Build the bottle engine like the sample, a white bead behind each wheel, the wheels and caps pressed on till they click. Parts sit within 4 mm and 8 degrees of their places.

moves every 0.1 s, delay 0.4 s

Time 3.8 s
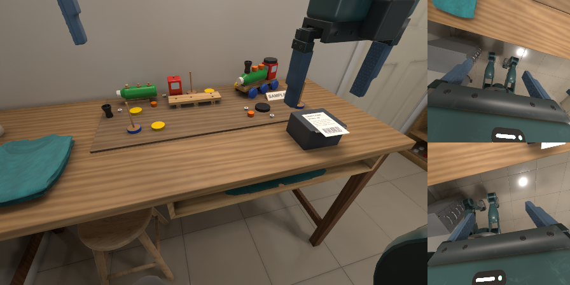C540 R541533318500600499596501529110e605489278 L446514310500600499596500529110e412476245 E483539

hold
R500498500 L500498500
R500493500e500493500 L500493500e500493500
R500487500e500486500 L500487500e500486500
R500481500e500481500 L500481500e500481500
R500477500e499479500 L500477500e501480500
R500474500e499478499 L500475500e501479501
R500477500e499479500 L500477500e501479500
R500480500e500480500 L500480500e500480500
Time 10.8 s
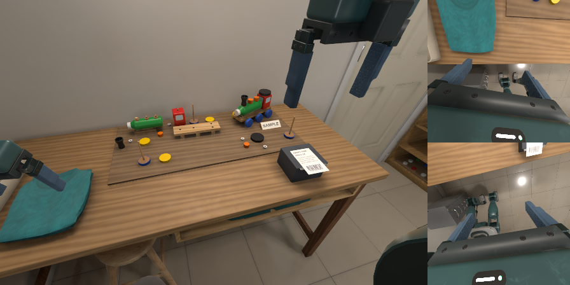C540 R541533318500600499596501529110e605489278 L407582310502598521599496509110e368539235 E483539

L497502491495496501500
L499501496
hold
hold
hold
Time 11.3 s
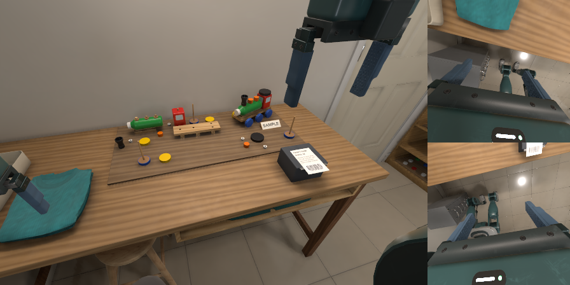C540 R541533318500600499596501529110e605489278 L404585298500600501596499528110e368539232 E483539

L500500500
R498501500499502502500
R496501499499505505500
R493501498498508509500e506504496
R490501498497511512500e508505494
R488500498496514515500e510507494
R485498498494517518500e512510493
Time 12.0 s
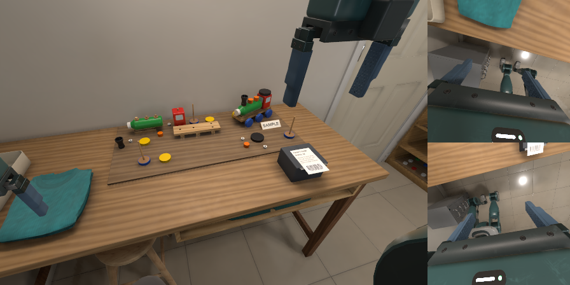C540 R541534318498600499596503527110e605489278 L404586297500600500596500529110e368539232 E483539

R482496498491519521500e513512493
R480492499489522524500e514515492
R478487502486525527500e516517492
R477481505482528530500e517521493
R479475508478529532500e517523493
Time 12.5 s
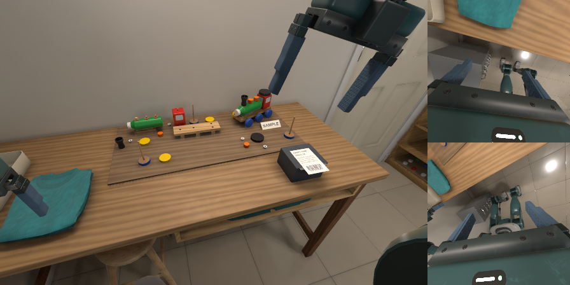C540 R534533317470595495595530500110e610493276 L404586297500600500596500529110e368539232 E483539

R482469512474529534500e516525493
R486464517469529535500e515526495
R492462524463529537500e515530498
R500461530457528540500e514533499
R508465535453525541500e512535500
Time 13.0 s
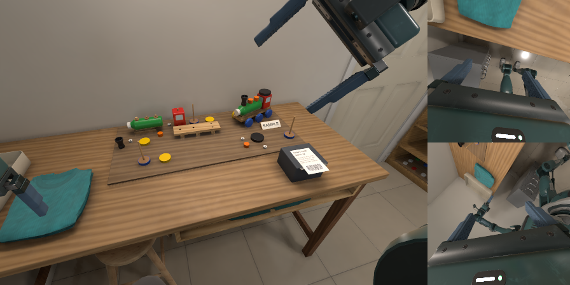C540 R523523319422563495554562443110e618503271 L404586297500600500596500529110e368539232 E483539

R514471541449521542500
R519481546445518542500
R521495550442514542500
R519510550439511542500
R512528548437508541500
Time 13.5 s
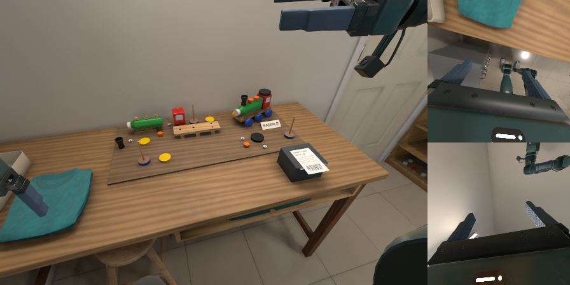C539 R523503335402500520480505402110e626519270 L404586297500600500596500529110e368539232 E483539

R504543543436506539500
R495555535436504535500e492530522
R489563526437505531500e489520522
R488565517441508524500e490516520
R491568510445510518500e490512518
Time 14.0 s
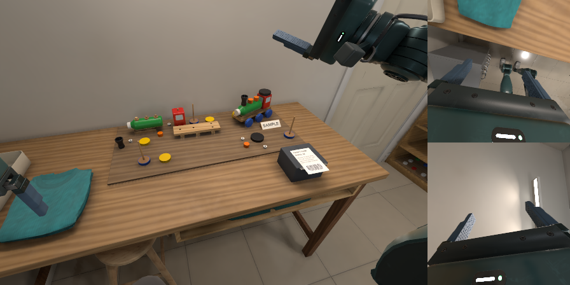C539 R532509361424476561502406466110e627537277 L404585297500600500596500529110e368539232 E483539

R496564505450512513500e489508517
R502560499454515508500e489505516
R505556493457516504500e492501514
R506551486460516501500e490500515
R507545481463516499500e489499515
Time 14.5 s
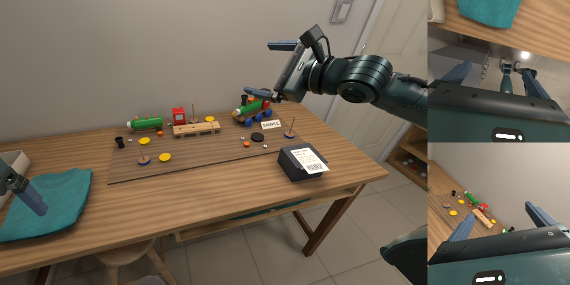C540 R527543372437522575550438560110e621549288 L404585297500600500596500529110e368539232 E483539

R509540477466516496500e490498514
R511534474469516494500e492497512
R512528472472515492500e491496512
R512522472475514491500e492495511
R512516473478512491500e492495510
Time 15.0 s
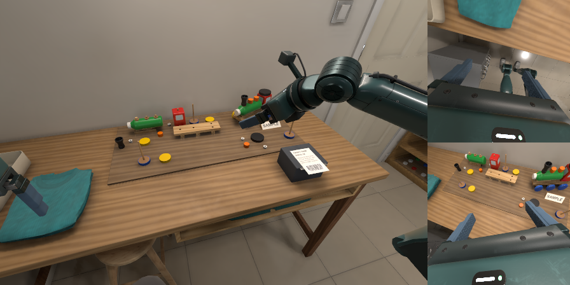C540 R530571365456571555573493568110e616551296 L404586297500600500596500529110e368539232 E483539

R513512476481511490500e493496509
R513508478484510490500e492496509
R512505480486509491500e494495507
R511503482489507491500
R509501486491505492500
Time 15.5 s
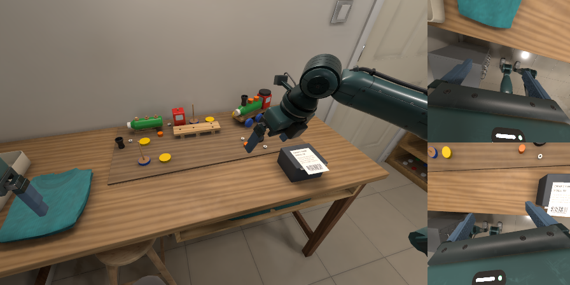C540 R536584350479595523589509545110e612548301 L404586297500600500596500529110e368539232 E483539

R507500490493504494500
R506500493496503496500
R504500496498502497500
R501500498
hold
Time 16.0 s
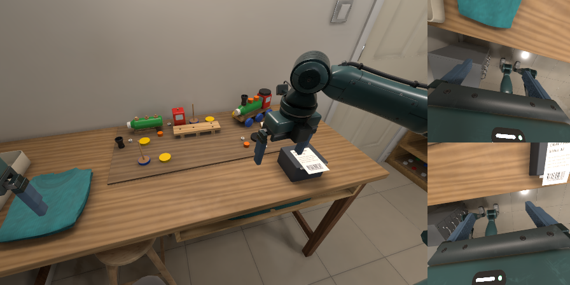C540 R542585340497600503595502531110e609546305 L404585297500600500596500529110e368538232 E483539

hold
hold
B501500498
B503500492
B506500483
B510500472
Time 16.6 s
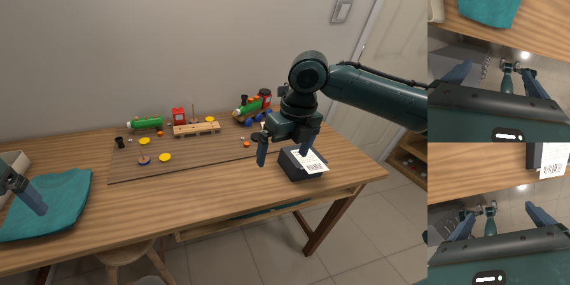C540 R543585339500600500596500529110e608546306 L404585297500600500596500529110e368538232 E483539

B513500462
B517500452
B520500444
B522500438
B524500432
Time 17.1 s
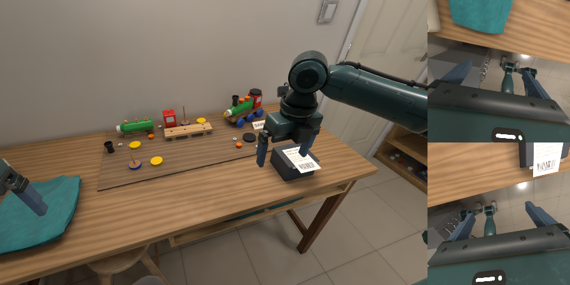C539 R543585339500600500596500529110e607546307 L404585297500600500596500529110e368539230 E483539

B526500426
B527499423
B528499421
B528499420
B528499422
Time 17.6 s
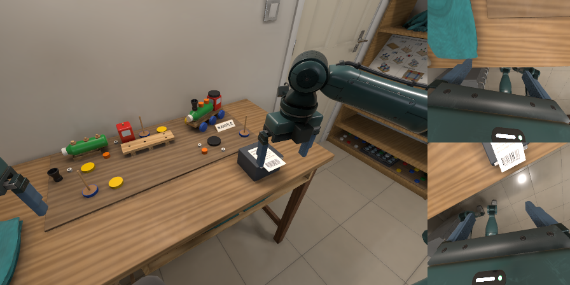C539 R543585339500600500596500529110e606546307 L404585297500600500596500529110e368539227 E483539

B527499424
B525500427
B524500430
B522500438
B520500445
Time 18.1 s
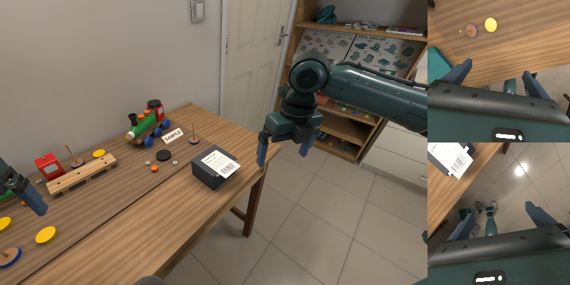C540 R543585339500600500596500529110e606546307 L404585297500600500596500529110e368538227 E483539

B516500454
B513500463
B510500472
B506500482
B503500492
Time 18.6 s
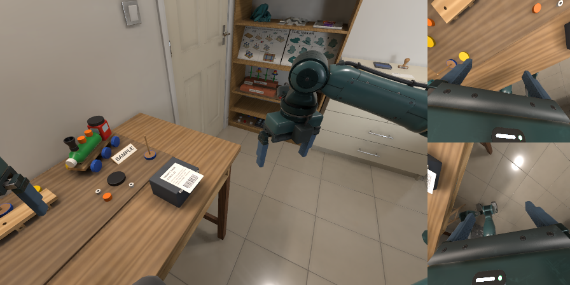C540 R543585339500600500596500529110e607546306 L404585297500600500596500529110e368538229 E483539

hold
hold
hold
hold
E501500
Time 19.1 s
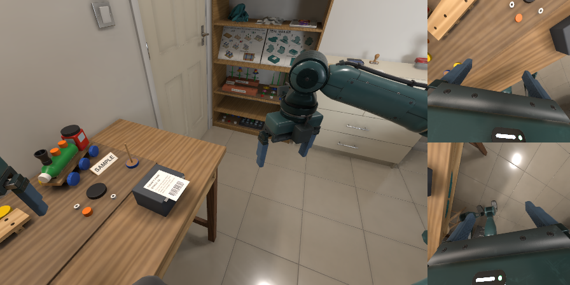C540 R543585339500600500596500529110e608546306 L404585297500600500596500529110e368538232 E483539

E515502
E541507
E575513
E606518
E628522
E637523
E632523
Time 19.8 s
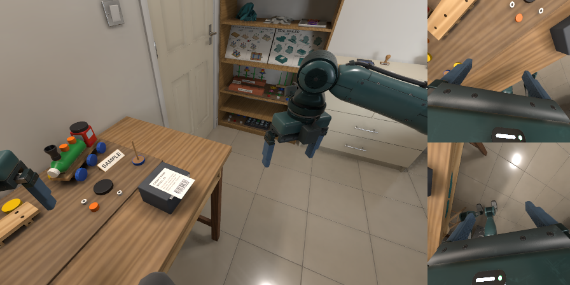C540 R549585336500600500597500523110e612546299 L408585303500600500597500523110e368538240 E487540

E612519
E581514
hold
hold
hold
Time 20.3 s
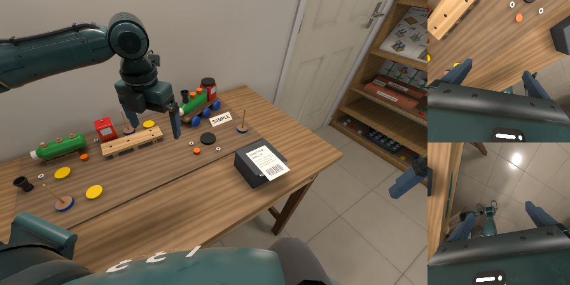C546 R604583286500600500592500460110e632543219 L471583344500600500592500460110e401536319 E524546

hold
hold
hold
hold
L493502508500502500460
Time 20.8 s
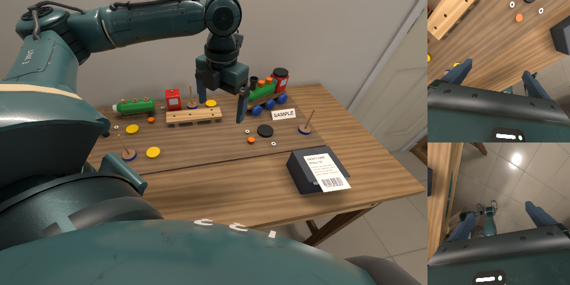C549 R615582256500600500577500436110e624543183 L504582349500600500577500436110e430535343 E540549

L485503517501505499460
L477505526501508498460
L472506532502510497460
L468507536502512497460
L466508538502512497460
L467508538502512498460
L467507538502512498462
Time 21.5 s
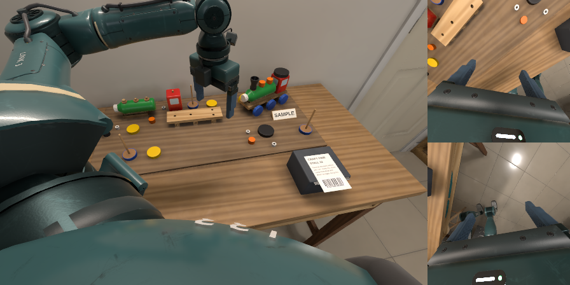C549 R615582256500600500577500436110e623543183 L498583355501600501572500431091e424536341 E540549

L468507537502512497500
L467507538502512497500
L467507537503512498500
L467507537503512498500
L467508537502512497500
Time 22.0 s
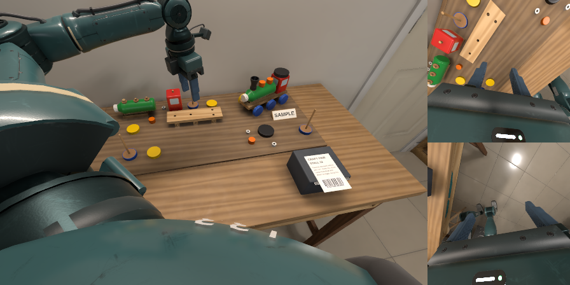C549 R615582256500600500577500436110e623543183 L481587375507600502555498416046e413537334 E540549

L467508537502512497500
L468508536502512498500e510500508
L471507533502511498500e513500510
L480508524502508499500e511500508
L490509513501505500500
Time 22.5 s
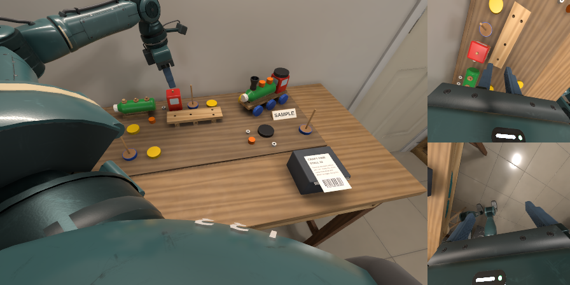C549 R615582256500600500577500436110e623543183 L462591396514599503535498406026e411538333 E540549

L496506506501502500500
hold
L500500500
hold
hold
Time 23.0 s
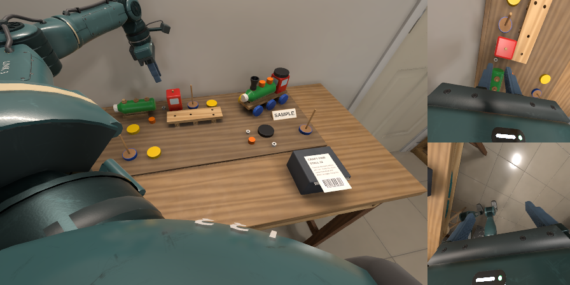C549 R615582256500600500577500436110e623543183 L449596410518598503519499402026e417539337 E540549

L498510499
L497521499
L498531499
L500537500
L500539500
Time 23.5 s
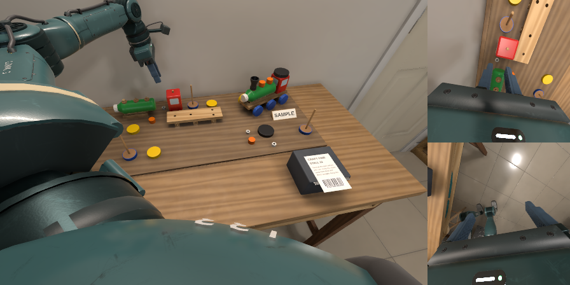C549 R615582256500600500577500436110e623543183 L449597410518598504519500402026e417539337 E540549

L500538501
L500537501
L500535500
L500527500
L501518500
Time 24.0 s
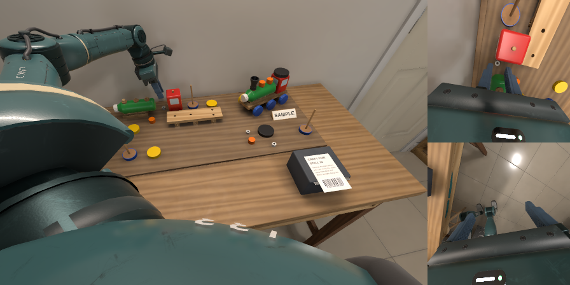C549 R615582256500600500577500436110e623543183 L448615410517598503519500402026e419543337 E540549

L500509500
hold
hold
L500500500500500500474
hold
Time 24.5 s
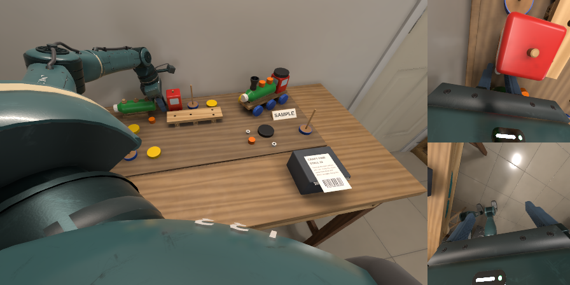C549 R615582256500600500577500436110e623543183 L448630410517598503518500402026e423549339 E540549

hold
hold
L500498500
L500491500
L500481500
L500469500
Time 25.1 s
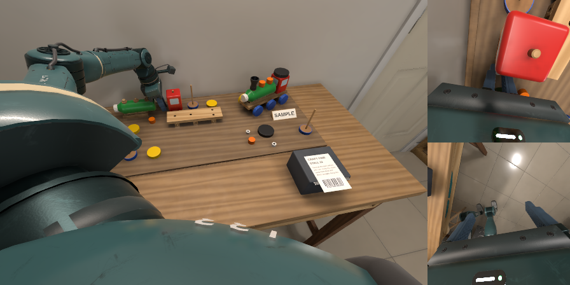C549 R615582256500600500577500436110e623543183 L448630410518598503518500402014e423550339 E540549

L500459500
L505454500e492484497
L511454501500499500500e497483501
L520465503499493500500e504490502
L528477504499486500500
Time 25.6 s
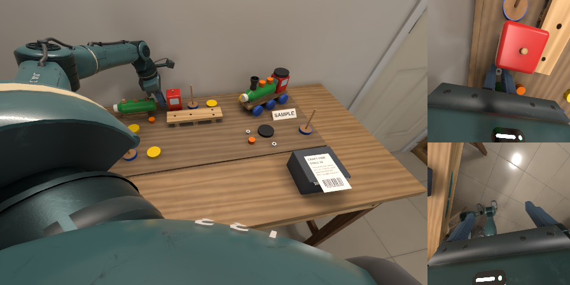C549 R615582256500600500577500436110e623543183 L448622410518598504519500402013e421547338 E540549

L537487505500483500500
L542491506500482500500
L542493506500483499500
L539494506500484499500
L528498504500489500500
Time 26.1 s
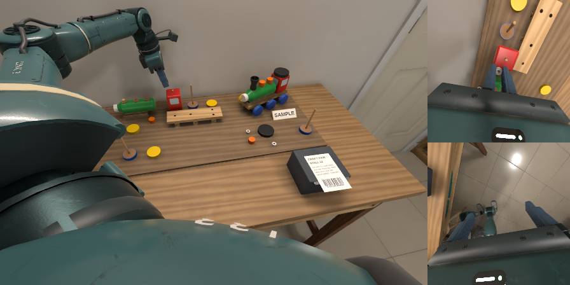C549 R615582256500600500577500436110e623543183 L456602411517598505529500404013e420540339 E540549

L517502502500493500500
L506503501
hold
L500501500
hold
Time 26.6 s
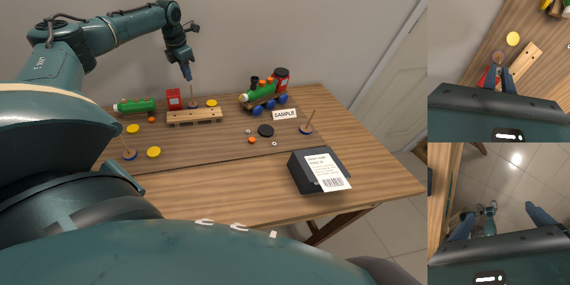C549 R615582256500600500577500436110e623543183 L477598414515598510555500416013e431540344 E540549

hold
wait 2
L499507502
L498513503
L499513502
L500509500
